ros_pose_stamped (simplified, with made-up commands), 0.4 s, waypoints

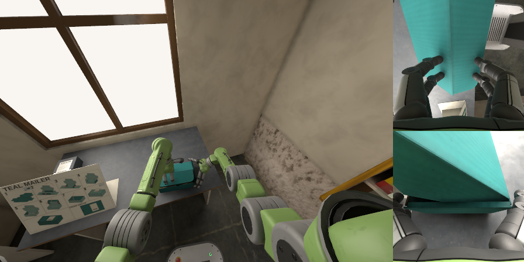R 550 -40 44, -4 75 -66, 100 5 0, 126, tips 19 -100 127, 18 102 129, -18 102 129, -18 -102 128. L 492 92 169, -5 0 -100, -100 -3 5, 59, tips 18 37 147, 18 -37 147, -18 -37 147, -18 38 147. Base. Camera 116 -11 892, 70 -10 -71, -14 -99 0
right_pose: {position: {x: 0.5498, y: -0.0399, z: 0.0441}, orientation: {x: -0.627, y: -0.660, z: -0.284, w: 0.302}}
right_gripper: {position: 0.1261}
right_thumb: {thumb_x: 0.0187, thumb_y: -0.1001, thumb_z: 0.1274}
right_index: {index_x: 0.0184, index_y: 0.1020, index_z: 0.1289}
right_middle: {middle_x: -0.0184, middle_y: 0.1020, middle_z: 0.1289}
right_ring: {ring_x: -0.0184, ring_y: -0.1024, ring_z: 0.1285}
left_pose: {position: {x: 0.4919, y: 0.0916, z: 0.1694}, orientation: {x: 0.718, y: -0.696, z: -0.020, w: 0.016}}
left_gripper: {position: 0.0586}
left_thumb: {thumb_x: 0.0180, thumb_y: 0.0374, thumb_z: 0.1466}
left_index: {index_x: 0.0184, index_y: -0.0372, index_z: 0.1470}
left_middle: {middle_x: -0.0184, middle_y: -0.0373, middle_z: 0.1466}
left_ring: {ring_x: -0.0184, ring_y: 0.0384, ring_z: 0.1465}
base: {forward: 0.0000, left: 0.0000, turn_left: 0.000}

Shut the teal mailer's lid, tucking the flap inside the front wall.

right_pose: {position: {x: 0.5496, y: -0.0370, z: 0.0425}, orientation: {x: -0.627, y: -0.660, z: -0.285, w: 0.300}}
right_thumb: {thumb_x: 0.0187, thumb_y: -0.1008, thumb_z: 0.1267}
right_index: {index_x: 0.0184, index_y: 0.1023, index_z: 0.1287}
right_middle: {middle_x: -0.0184, middle_y: 0.1022, middle_z: 0.1287}
right_ring: {ring_x: -0.0184, ring_y: -0.1020, ring_z: 0.1282}
left_pose: {position: {x: 0.4910, y: 0.0916, z: 0.1691}, orientation: {x: 0.715, y: -0.698, z: -0.018, w: 0.015}}
left_gripper: {position: 0.0583}
left_thumb: {thumb_x: 0.0180, thumb_y: 0.0376, thumb_z: 0.1466}
left_index: {index_x: 0.0184, index_y: -0.0358, index_z: 0.1465}
left_middle: {middle_x: -0.0184, middle_y: -0.0369, middle_z: 0.1465}
left_ring: {ring_x: -0.0184, ring_y: 0.0373, ring_z: 0.1463}
base: {forward: -0.0005, left: -0.0001, turn_left: 0.000}
